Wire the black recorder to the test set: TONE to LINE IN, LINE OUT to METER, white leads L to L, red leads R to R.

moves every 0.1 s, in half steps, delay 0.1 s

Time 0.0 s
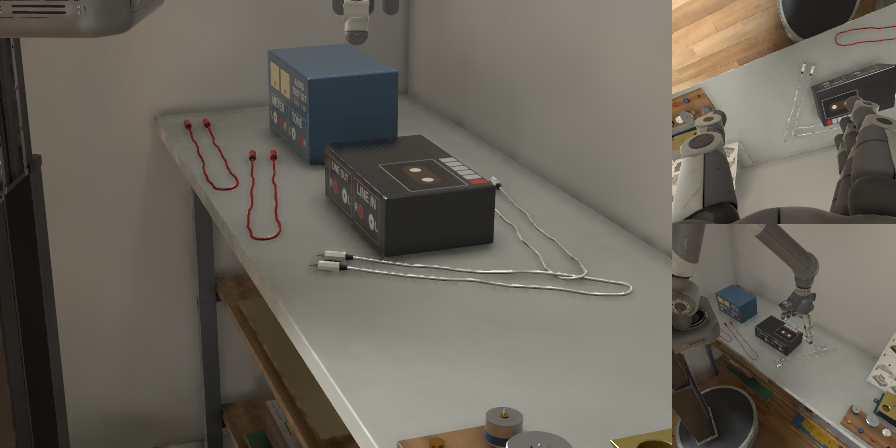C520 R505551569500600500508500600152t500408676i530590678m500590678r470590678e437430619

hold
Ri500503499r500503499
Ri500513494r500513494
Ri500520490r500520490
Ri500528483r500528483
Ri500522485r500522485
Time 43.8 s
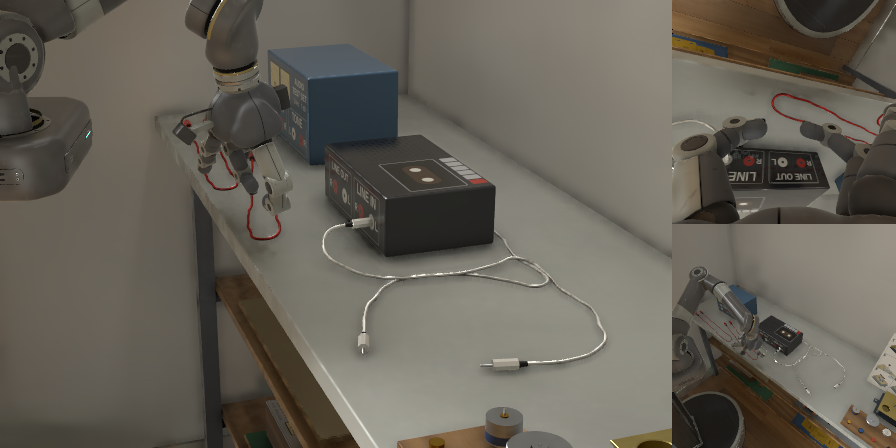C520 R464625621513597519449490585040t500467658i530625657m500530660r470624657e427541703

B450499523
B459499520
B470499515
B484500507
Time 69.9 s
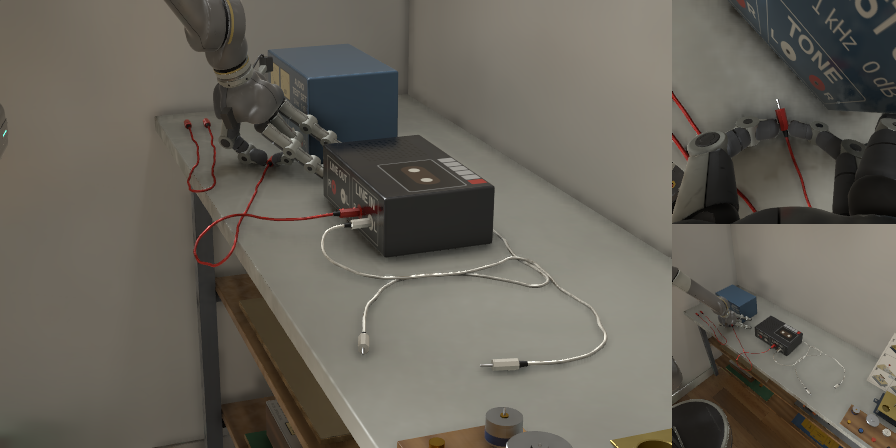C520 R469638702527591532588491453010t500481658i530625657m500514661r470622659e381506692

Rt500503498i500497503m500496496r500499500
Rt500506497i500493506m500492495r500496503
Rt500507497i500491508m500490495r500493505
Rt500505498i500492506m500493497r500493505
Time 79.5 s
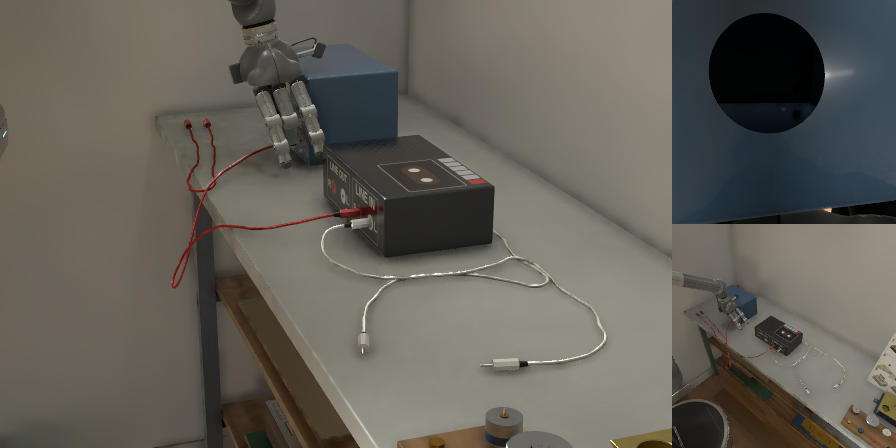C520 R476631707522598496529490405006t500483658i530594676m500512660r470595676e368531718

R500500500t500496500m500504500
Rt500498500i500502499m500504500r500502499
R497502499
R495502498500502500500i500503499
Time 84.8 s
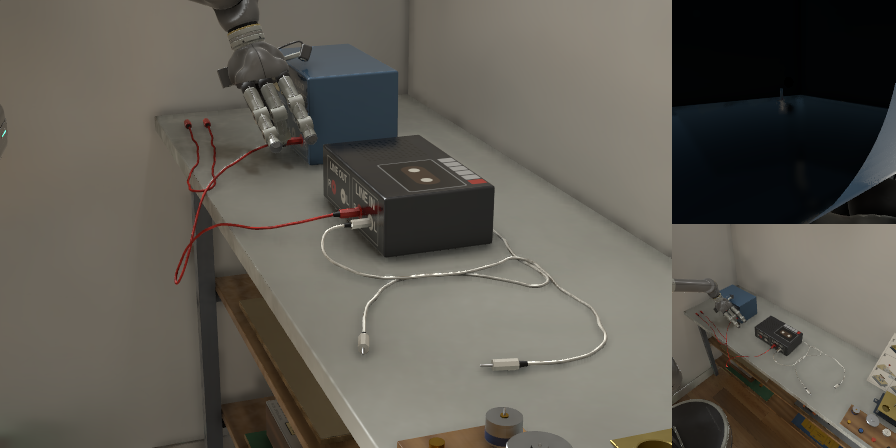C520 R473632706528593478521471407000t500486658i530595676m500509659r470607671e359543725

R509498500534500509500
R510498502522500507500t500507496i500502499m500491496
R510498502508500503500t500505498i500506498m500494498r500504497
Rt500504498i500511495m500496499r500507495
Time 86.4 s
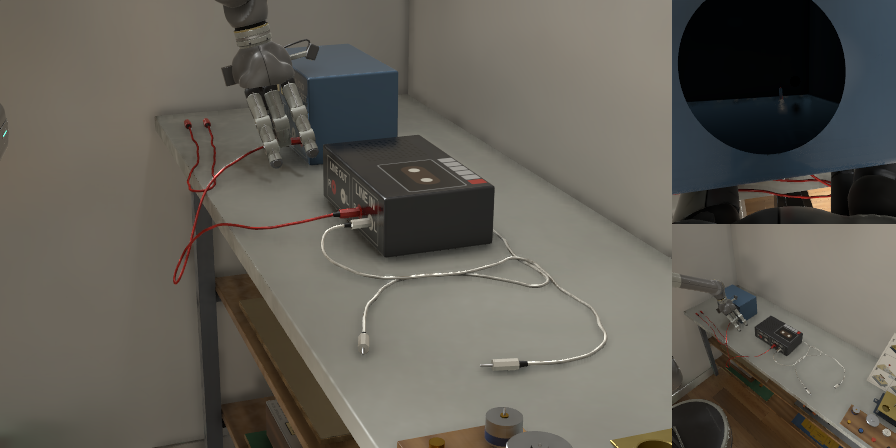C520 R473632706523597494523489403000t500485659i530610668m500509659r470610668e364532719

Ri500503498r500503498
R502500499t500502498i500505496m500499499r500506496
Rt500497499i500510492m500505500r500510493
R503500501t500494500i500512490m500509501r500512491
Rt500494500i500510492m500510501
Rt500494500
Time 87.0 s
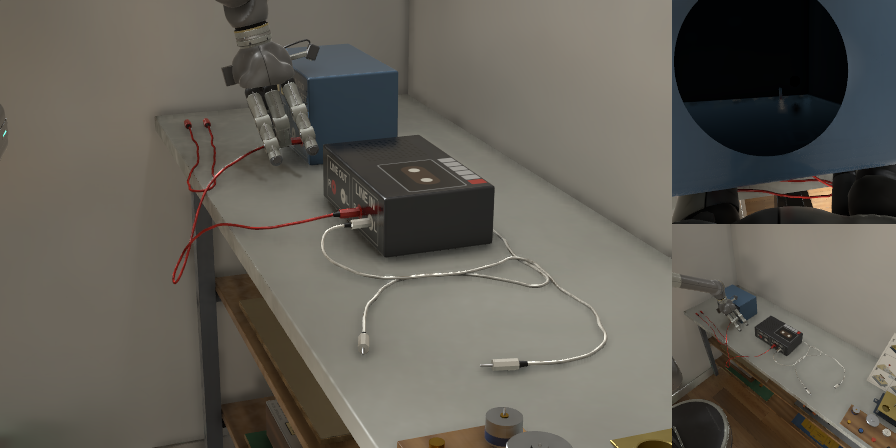C520 R474632706523597494523489403012t500481658i530622658m500516660r470623659e365532719

Rt500497499m500503500r500502498
Rt500499500
R499498498
R497494499
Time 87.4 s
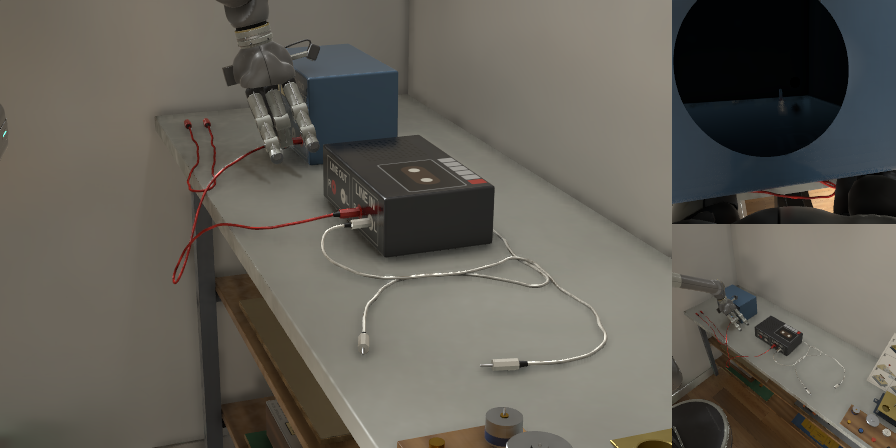C520 R474632706523597494523489403018t500478658i530625657m500519660r470623659e365532719

R495486498
R488476495t500499500m500501500
R472460490
R457446486r500503497
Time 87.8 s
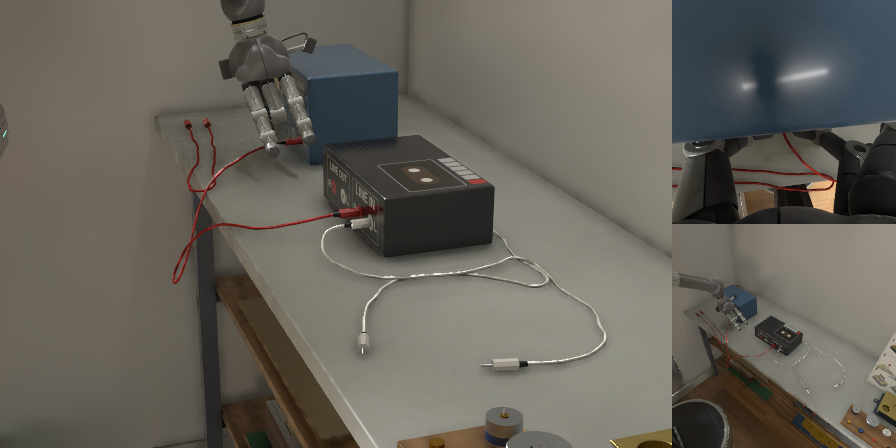C520 R470626705523597494523489403019t500478658i530625657m500520660r470623659e361528718

R438436481
R428432474
R423432473e421454469
R428436474e423464468
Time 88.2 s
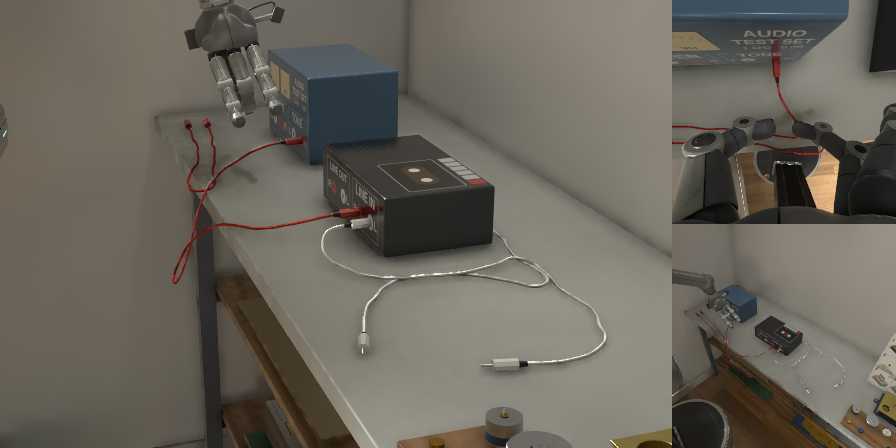C520 R453610700524597495523490403019t500478658i530625657m500520660r470622659e344517711

R442450480e440474472
R459464486499500503500e458482479
R477480491
R489490497
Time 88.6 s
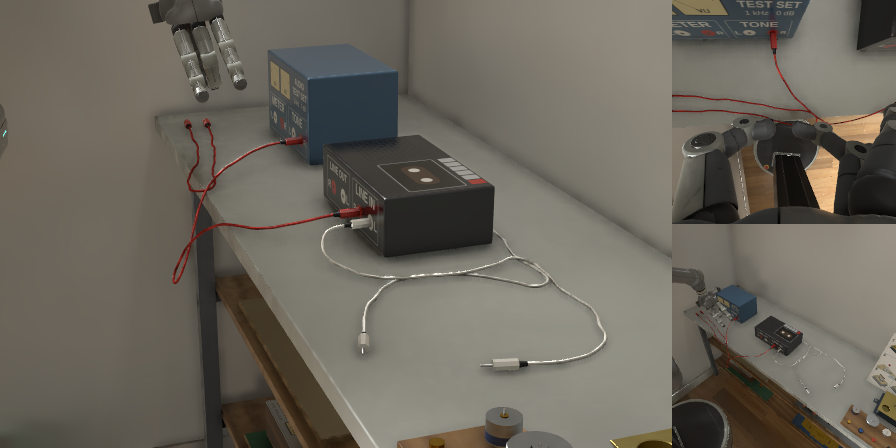C520 R445603697523597495523490403019t500478658i530625657m500520660r470622659e334512706

hold
hold
hold
B500500497
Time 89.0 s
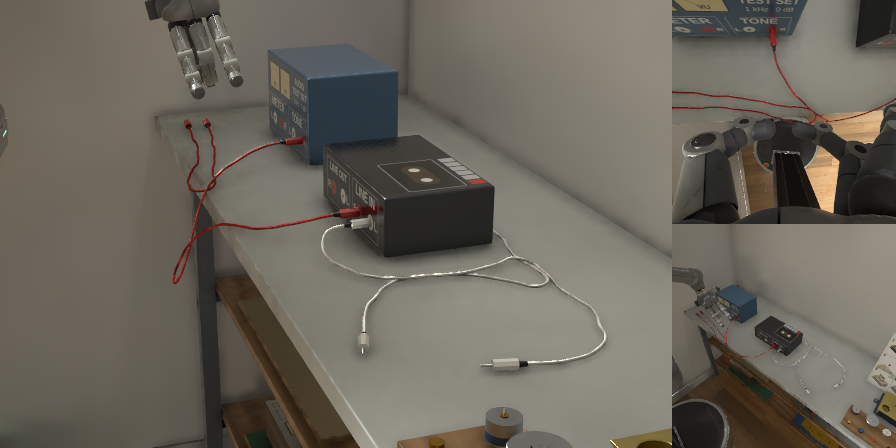C520 R445603697523597495523489403019t500478658i530625657m500520660r470622659e333512706

B500500490
B500500480
B500500469
R501500497 B500500459
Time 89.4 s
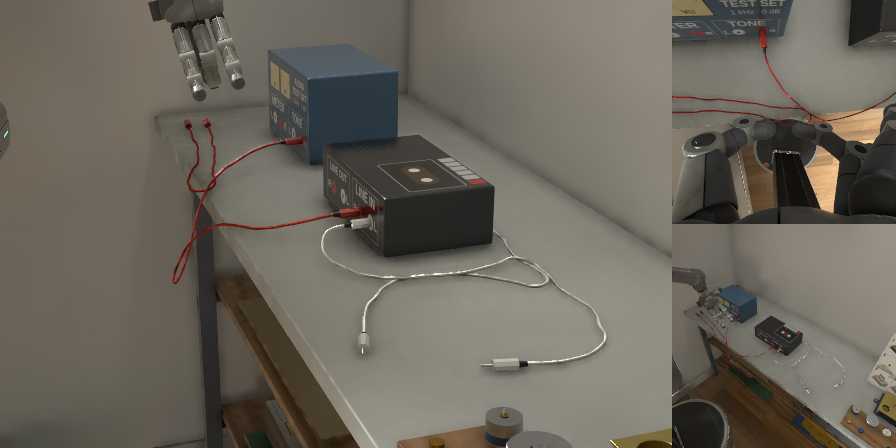C520 R448603690522597493517489402019t500478658i530625657m500520660r470622659e337512706

B500500450
R501500497 B500500443
B500500436
B500500431
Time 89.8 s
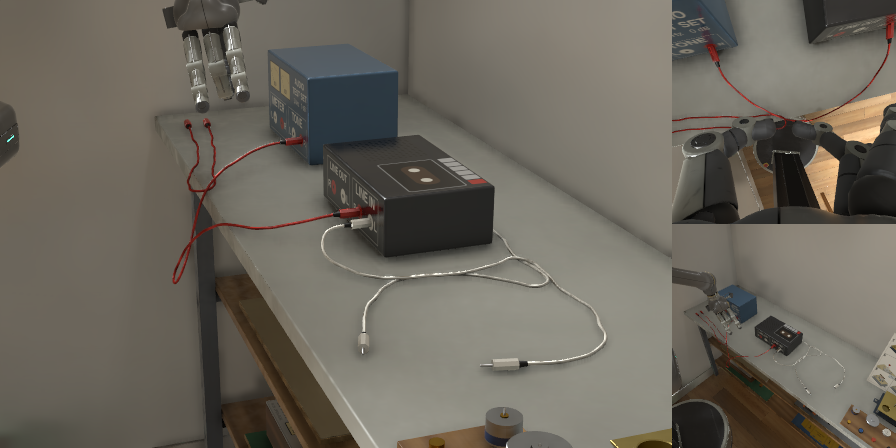C520 R457603669521597490500489401019t500478658i530625657m500520660r470622659e350512704

B500500426
R501500497 B500500423
B500500422
B501500422
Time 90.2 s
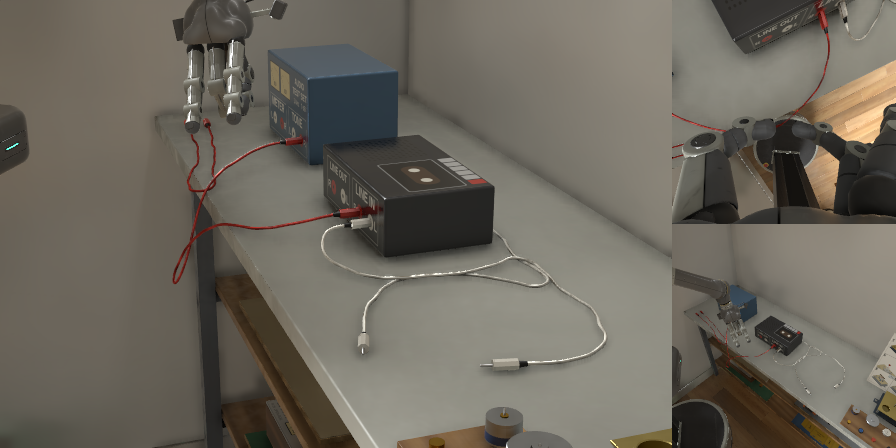C520 R462603639518597485477489403019t500478658i530625657m500520660r470622659e366512697

B501500424
B500500427
B500500431
B500500437
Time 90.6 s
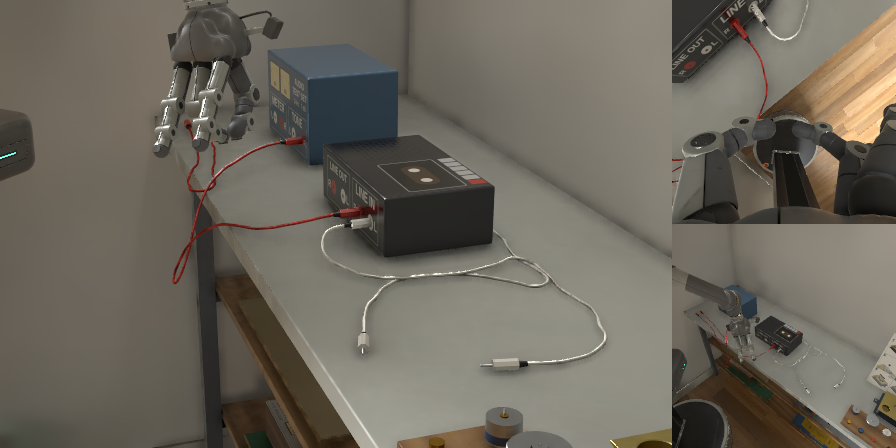C520 R460603609514597482456490411019t500478658i530625657m500520660r470622659e380512688

R501500502 B500500445
B500500452
B500500461
B500500471
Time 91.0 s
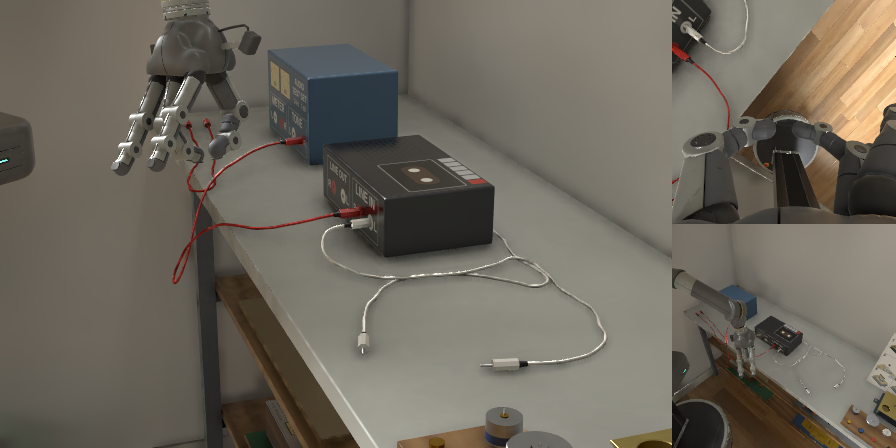C520 R455603590511597480443490419019t500478658i530625657m500520660r470622659e388512680

B501500481
R499500503 B501500491
R501500502 B505500498
B515500501
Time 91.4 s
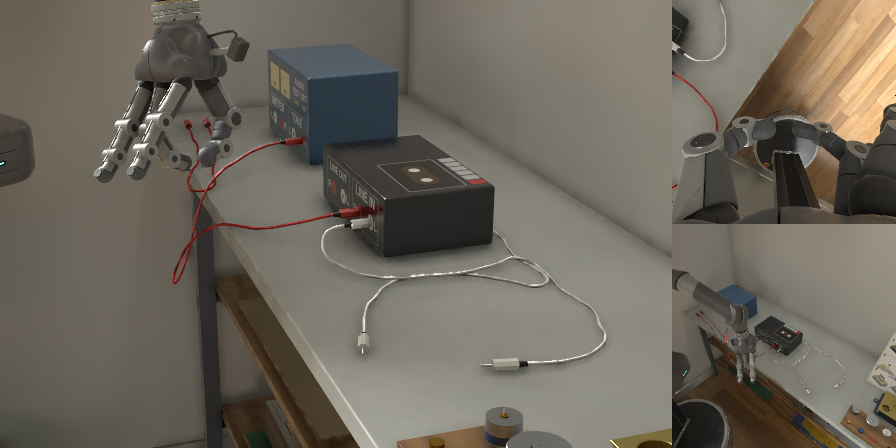C520 R453603586510597479440490421019t500478658i530625657m500520660r470622659e390512677

B529500501
B541500499
B550500499
B556500499
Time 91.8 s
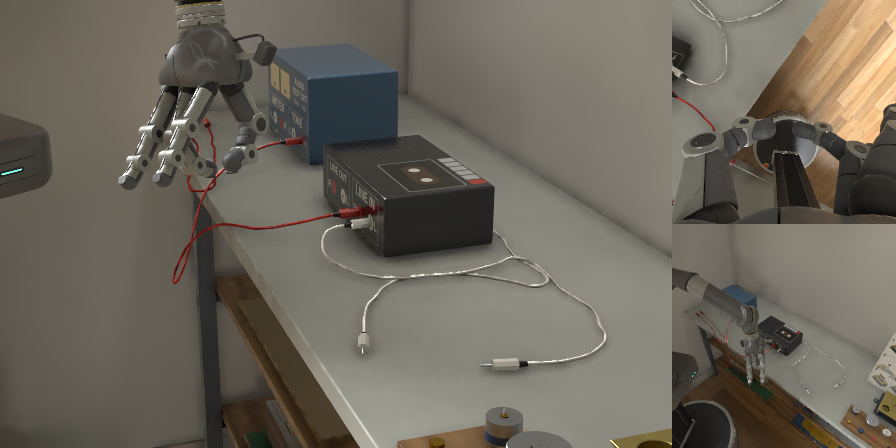C520 R468603572511597479440489421019t500478658i530625657m500520660r470622659e402512666

B560500499
B561500499
B560500499
B555500499
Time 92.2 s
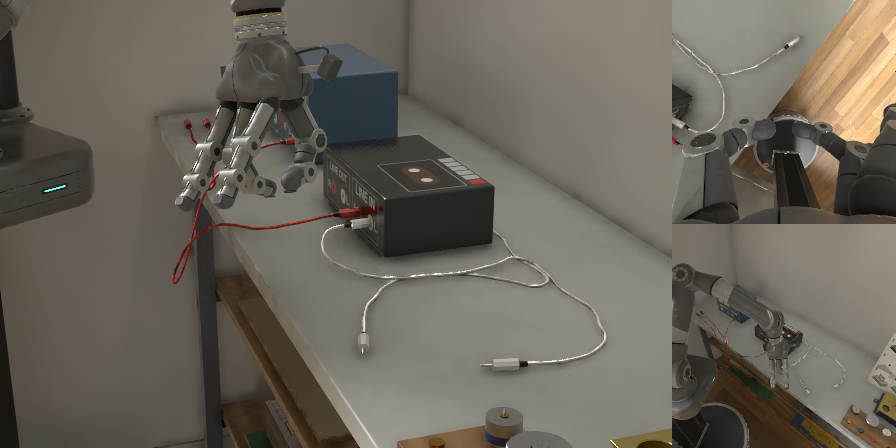C520 R486603556510597479440489421019t500478658i530625657m500520660r470622659e422512648

B547500500
B537500500
B526500500
B514500500
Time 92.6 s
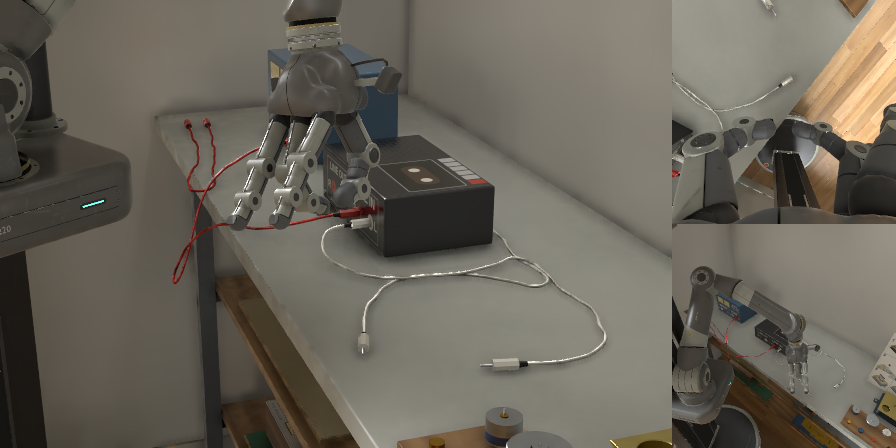C520 R498603544510597479440489421019t500478658i530625657m500520660r470622659e434512636

B504500505
B499500516
B499500532
R501500502 B500500546
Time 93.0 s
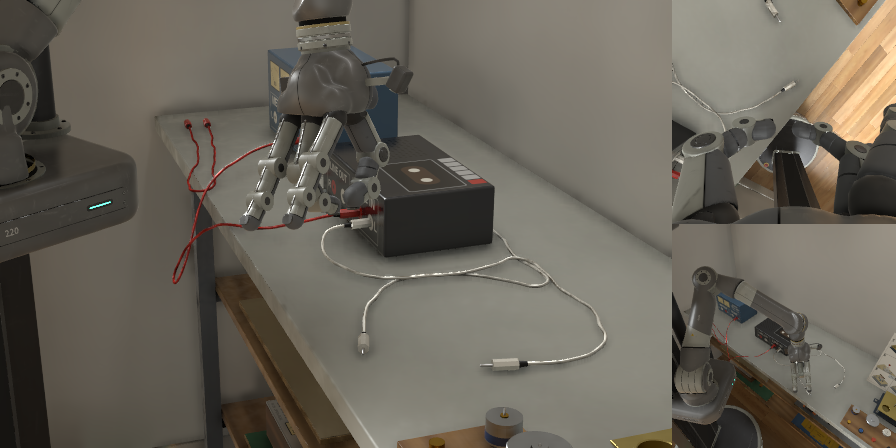C520 R501603551512597480445490417019t500478658i530625657m500520660r470622659e433512638

R502500504 B500500556
B500500564
B500500570
B500500571
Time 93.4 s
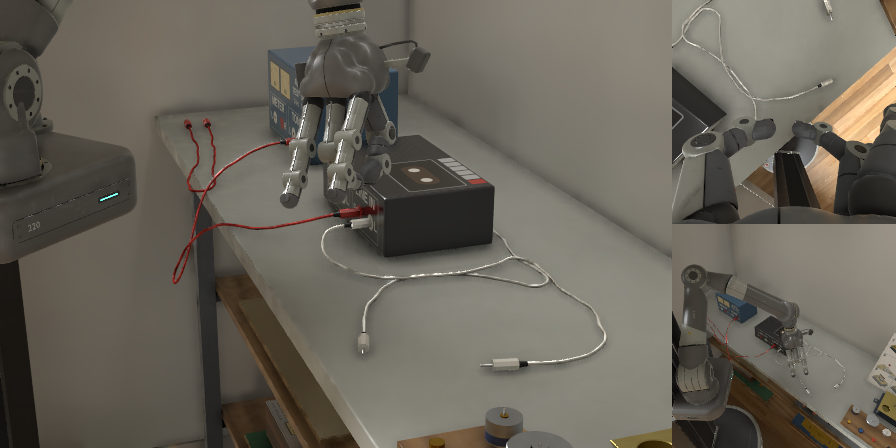C520 R507603577515597483463489408019t500478658i530625657m500520660r470622659e422512648

B500500569
B500500563
B500500555
B500500543
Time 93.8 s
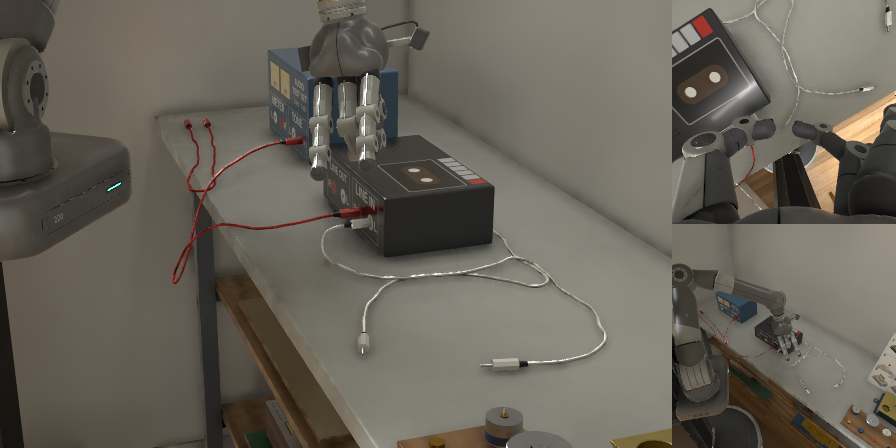C520 R507603599518597485478489403019t500478658i530625657m500520660r470622659e410512655

B500500530
B499500515
R500500496
hold
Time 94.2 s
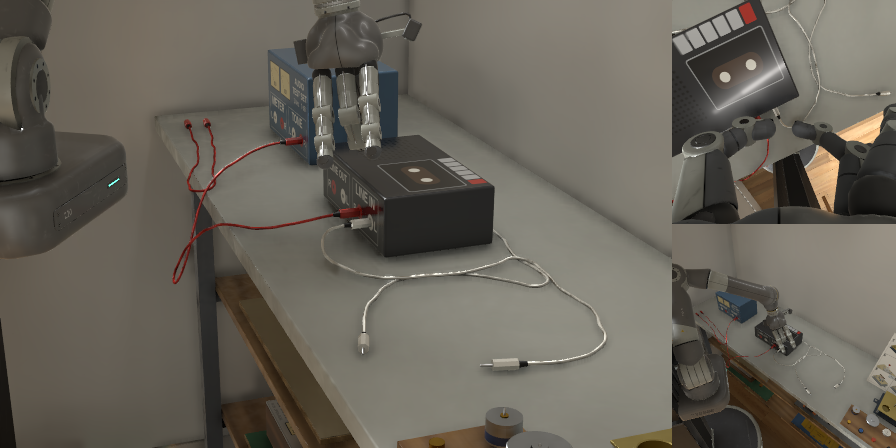C520 R506603606519597486484489402019t500478658i530625657m500520660r470622659e406512657

hold
hold
hold
R502500495500494500500
R506504486500486500500
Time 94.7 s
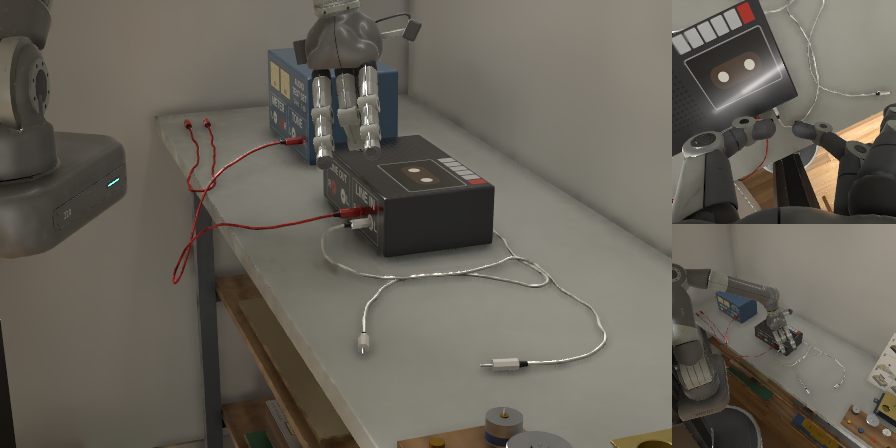C520 R506603606519597487485489402019t500478658i530625657m500520660r470622659e407512656

R512508467501470502500
R520512451501452502500
R524514442503444501500
R525516440503442501500
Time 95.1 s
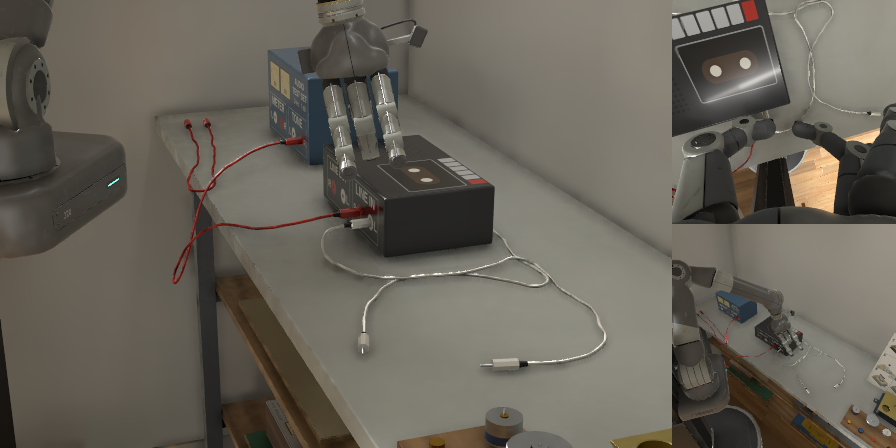C520 R510605598521598493513490401019t500478658i530625657m500520660r470622659e414501642

R525516440501442502500e551458408
R525512444500444500500e550476427
R522512448500448500500e546484433
R521512449500450500500e547490435
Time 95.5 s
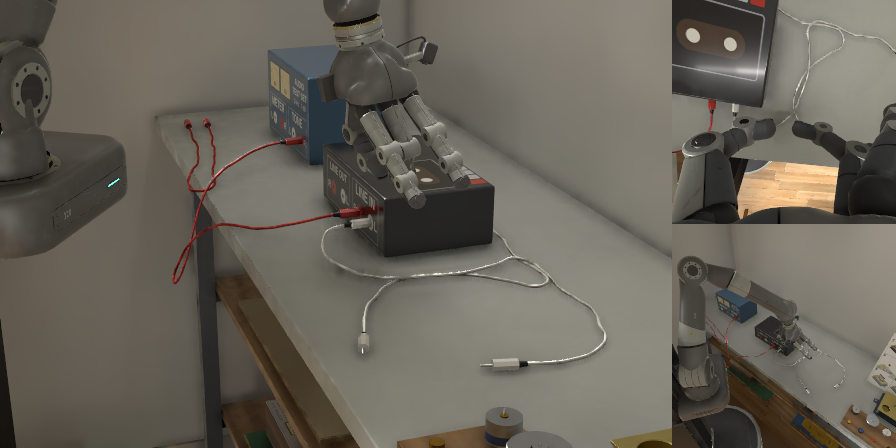C520 R515608586520598503554491416019t500478658i530625657m500520660r470622659e426494624

R522514448501448502500e550498440
R522514448501448502500e552506444
R524514447500448500500e552510448
R525514444500444500500
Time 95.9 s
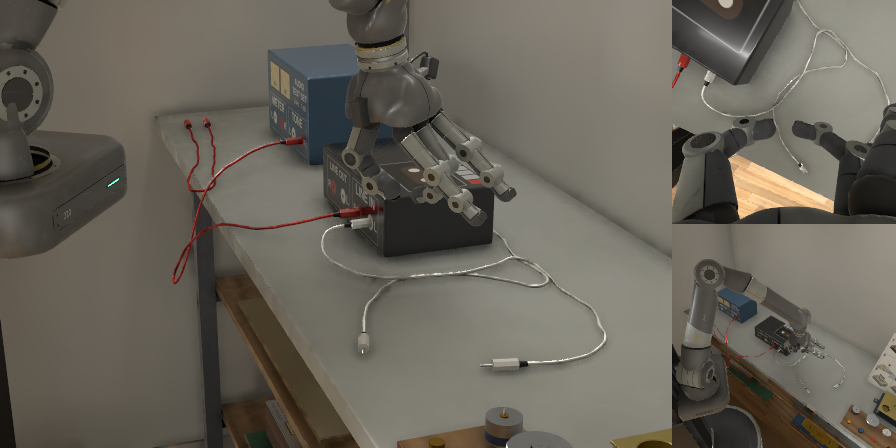C520 R520612574516598511582493444019t500478658i530625657m500520660r470622659e438495611

R527516439498440501500
R528518433498434501500
R531520430499428503500
R534520423499422503500e568546435
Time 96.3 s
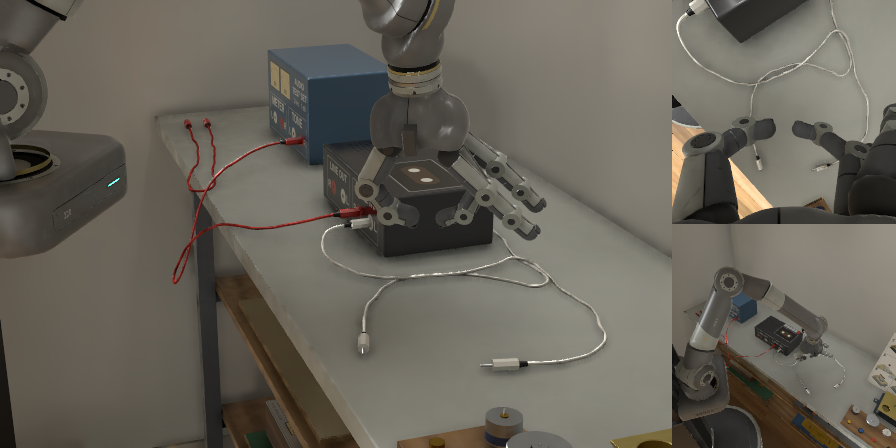C520 R526615561508598516599493490019t500478658i530625657m500520660r470622659e452501598

R538522417498416501500e564550433
R537524415497414499500e559554427
R536524413497412499500e552556428
R537524415497412499500e546558429
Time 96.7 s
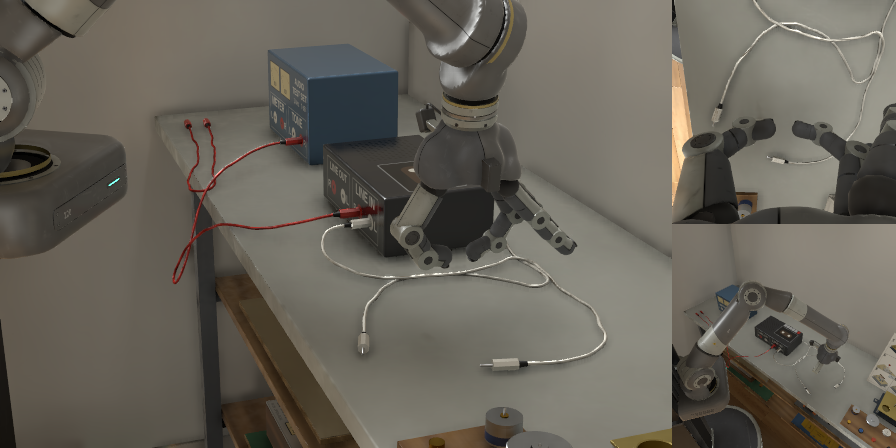C520 R534620542496599516585495552019t500478658i530625657m500520660r470622659e465514582

R537522420497416499500e538558435
R533522424497420499500e530556441
R528518436497432499500e522546452
R522514450498448496500e515534465
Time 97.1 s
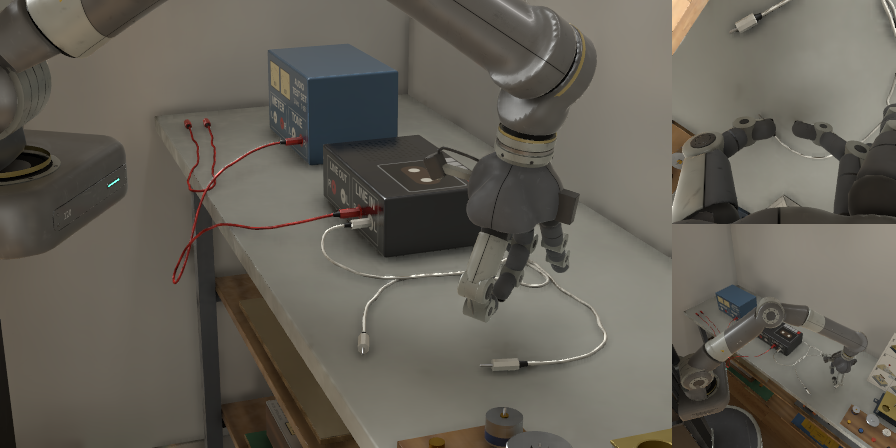C520 R541625525487599509538496593019t500478658i530625657m500520660r470622659e473526568

R513508468498466496500
R507504483499484498500
R503502494500494500500
hold
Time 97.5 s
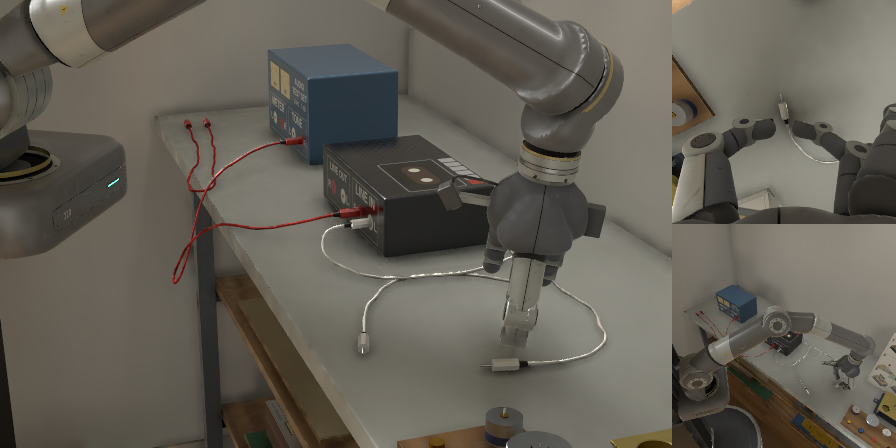C520 R544627518486599506516496599019t500478658i530625657m500520660r470622659e474530565

hold
hold
hold
R501506502
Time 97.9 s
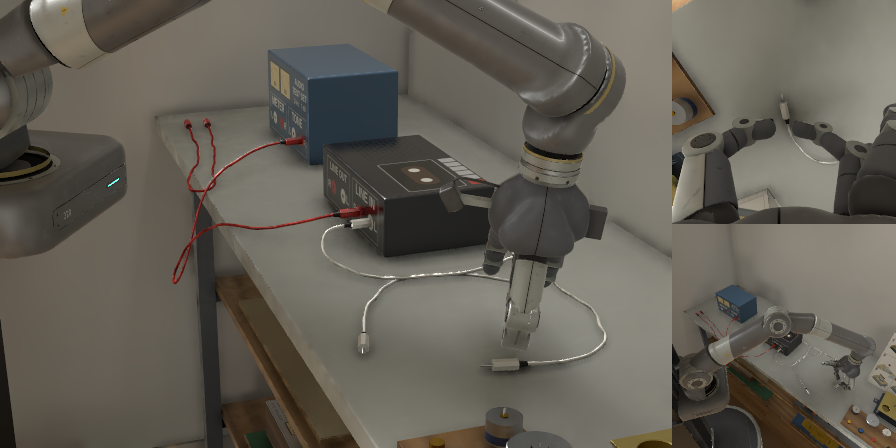C520 R544627518486599506516496599019t500478658i530625657m500520660r470622659e474530565

R500514504
R501532506499502498500
R502546508
R501546506500502500500
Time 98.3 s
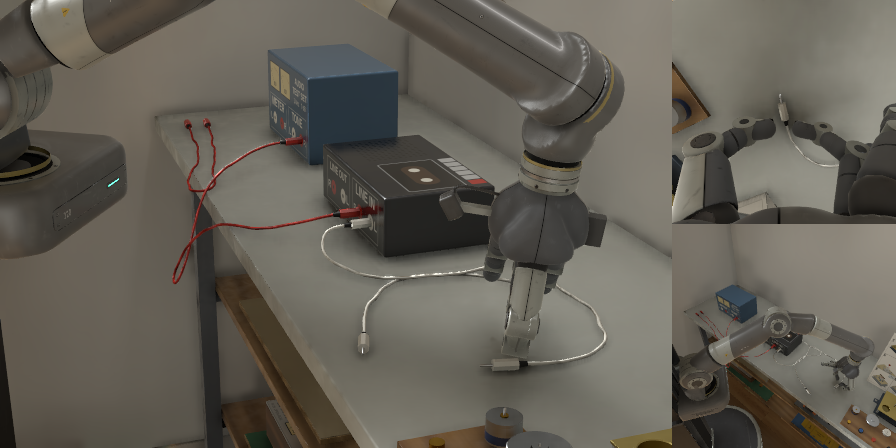C520 R544632519487599506517497599019t500478658i530625657m500520660r470622659e475532566

R501536502t500505500m500496500r500502498
R500522500m500495500
R500510500t500505500m500495500
R499506503t500503500m500495500
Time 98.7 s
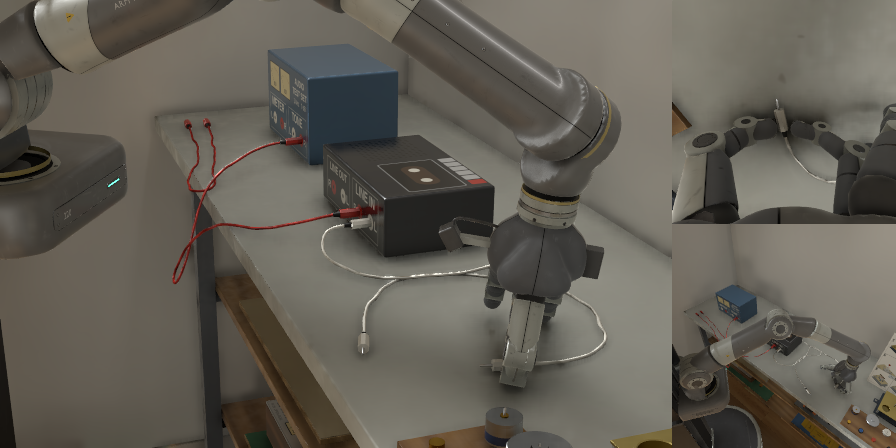C520 R545639520487599506518497598012t500481658i530625657m500517660r470622660e476534565

Rt500503500m500495500
Rt500501499i500498502m500495498r500502498
Rt500504497i500493506m500490494r500499501
Rt500507495i500493506m500486491r500495504
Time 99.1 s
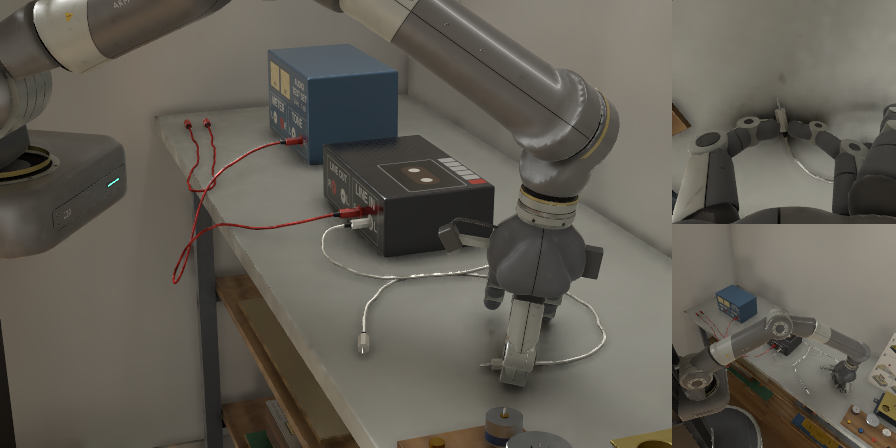C520 R545639520487599506517497598007t500483657i530623658m500513659r470621660e476534565

Ri500492506r500492506
Rt500509496i500492506m500487493r500490507
R499502498498500501500i500492506m500487494r500492506
R499500498i500492505r500492506
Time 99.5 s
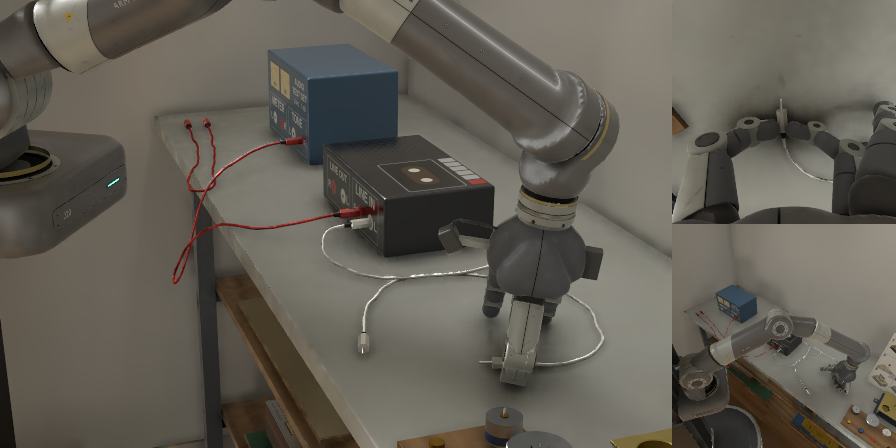C520 R545639520488599506517496598005t500483656i530614665m500512658r470619662e476534565

R497496499t500509496i500492505
R496484502498502501500i500492505m500486493r500492506
R493468508498506501500i500492505r500492506
R489444522498512501500t500509495i500492505r500492505
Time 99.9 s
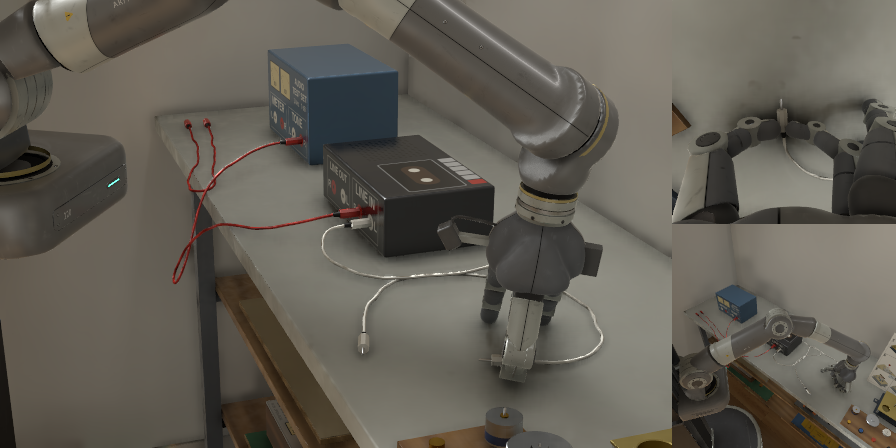C520 R544636521488599506519496598005t500484657i530605671m500512659r470612667e475531566

R483424536498520501500i500494503r500492505
R477408546500526500500e469438543
R473400552501528502500r500494503
R471398556501530502500i500497501
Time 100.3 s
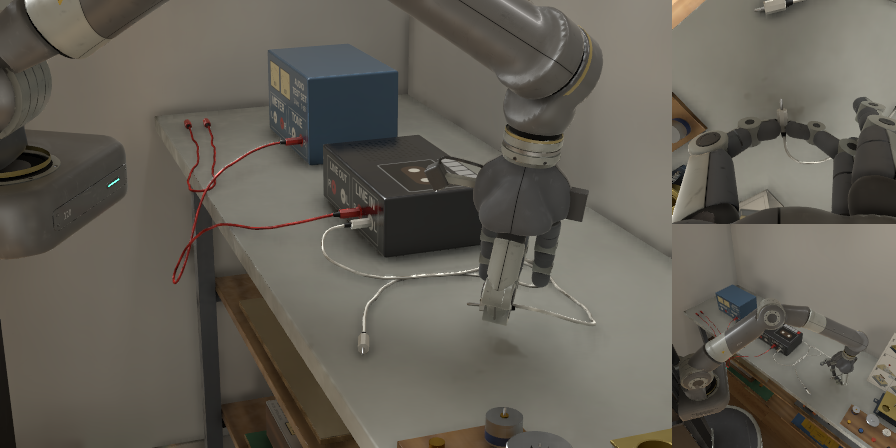C520 R540619529489599507534497594005t500484657i530597675m500512659r470604672e467517575

R469400557501532502500r500496502
R462416561501534502500r500495502
R452438563501536502500
R437470569501538502500
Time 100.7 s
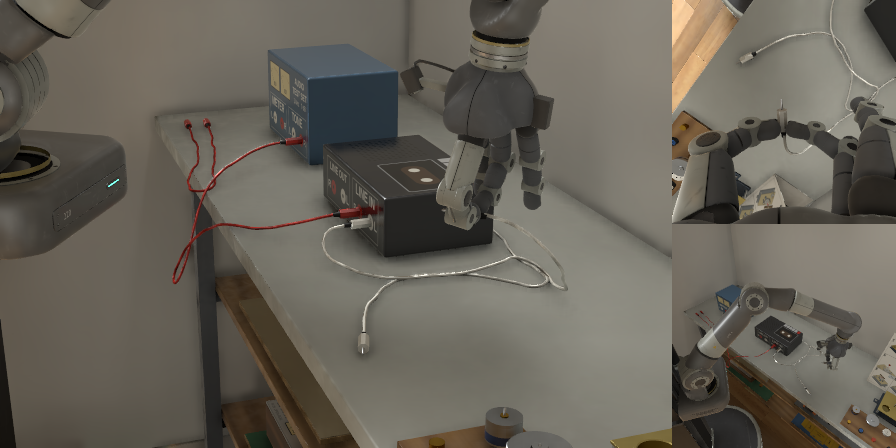C520 R532599542492599510557496582005t500484657i530595676m500512659r470598675e454502584

R423496574501540502500r500497501e428446549
R416514577501542502500
R417520584501542502500
R426520588503542501500
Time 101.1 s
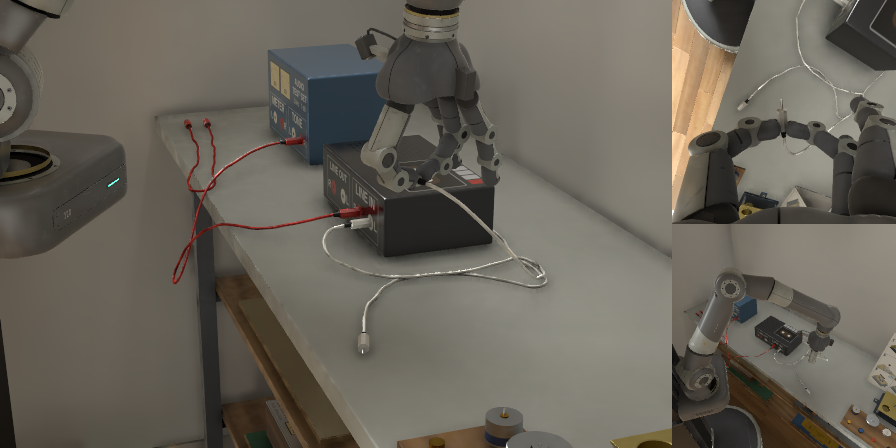C520 R515599559495599512579496561005t500484657i530595676m500512659r470594676e436491593

R437516596504540500500
R451512605504540500500
R460510613504540498500
R464508616504540498500
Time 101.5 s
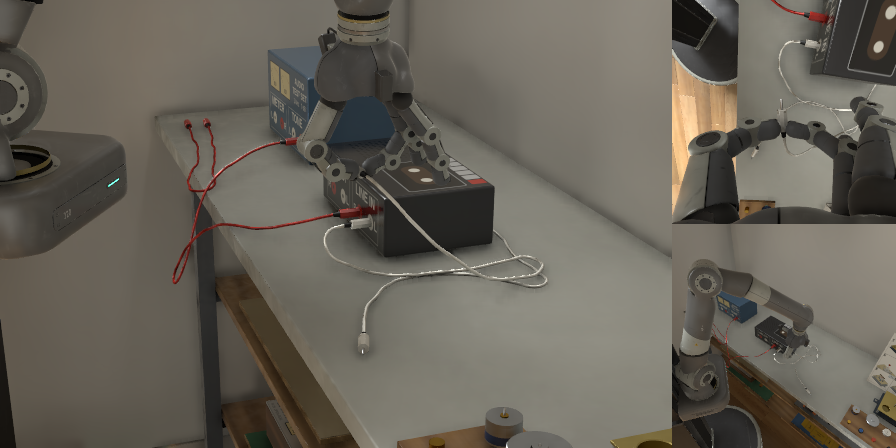C520 R503603581501599516594494533005t500484657i530595676m500512659r470594676e418484595

R464508616504540498500
R464508613505538497500
R464508613504538495500
R465506611503538496500
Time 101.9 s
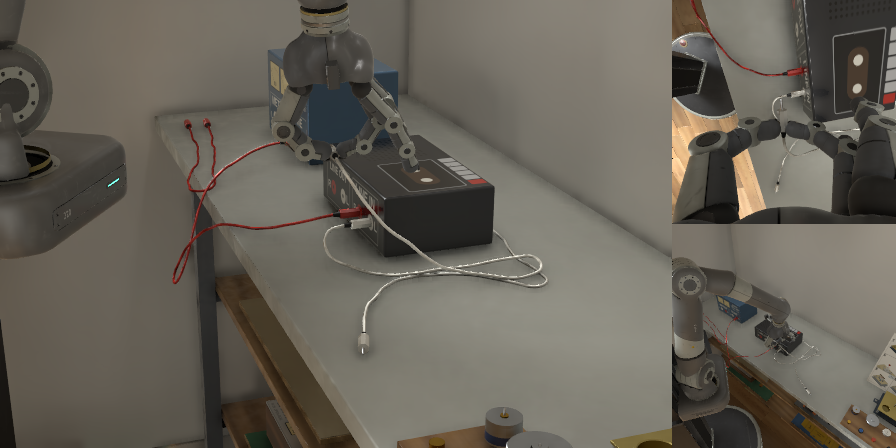C520 R495605607508598517600491503005t500484657i530595676m500512659r470594676e406481592

R466506608503538496500
R466508603504536495500
R467508601504536495500
R467508596504534495500
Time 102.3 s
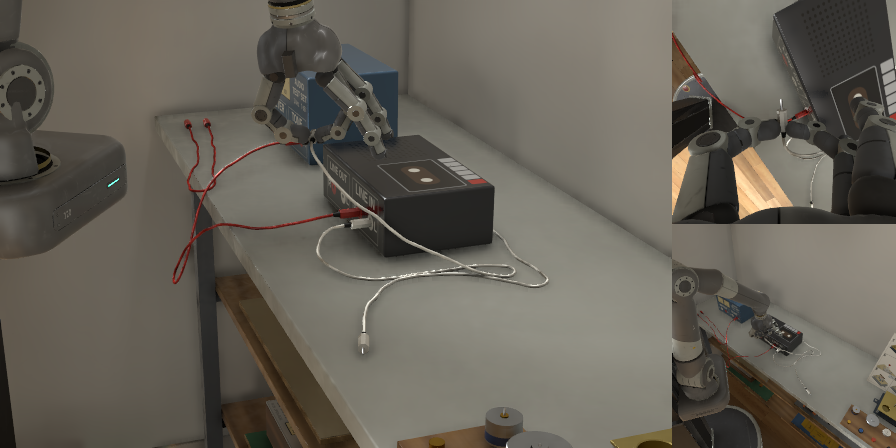C520 R486607633517598514595488472005t500484657i530595676m500512659r470594676e402481592

R466508595503532494500
R465510593503532494500
R464510591503532494500
R466512590502532495500
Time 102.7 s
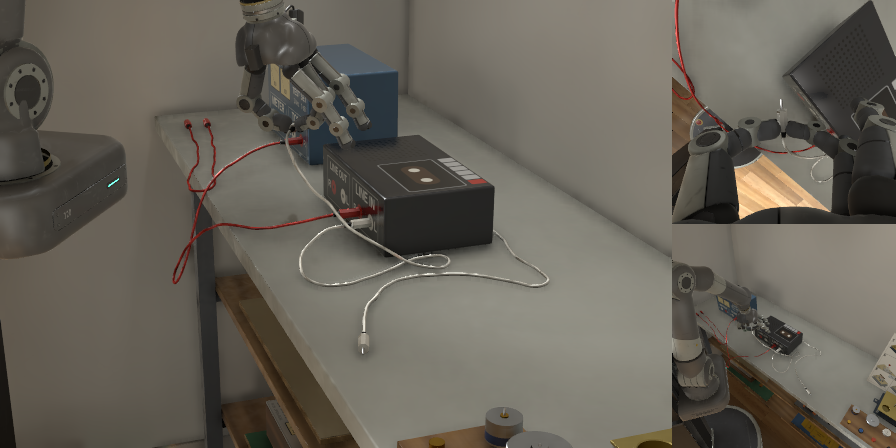C520 R479609654524596511585484449005t500484657i530595676m500512659r470594676e402481598

R465516593502534495500e498510562
R461522597503536494500e494514575
R454526607503538494500
R455532609503540494500
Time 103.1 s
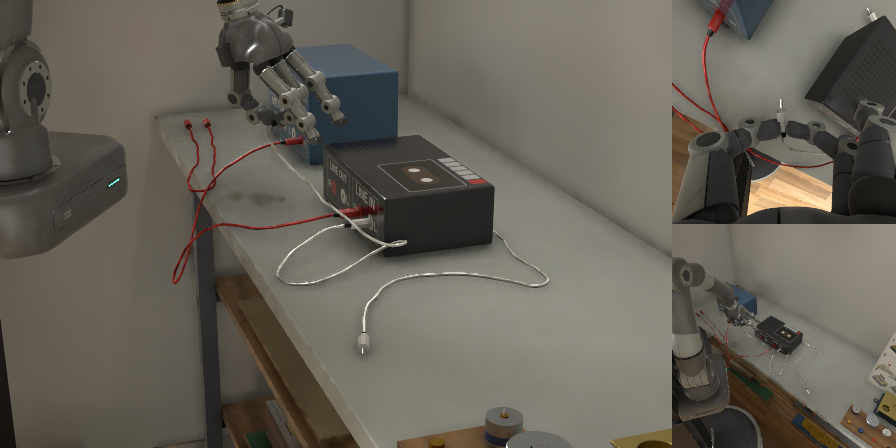C520 R472613672530595505570482431005t500484657i530595676m500512659r470594676e401484614

R458538605503540494500e501536597
R457544604502540495500e510544596
R462550596502540495500e505552597
R465552588502536495500e494558593
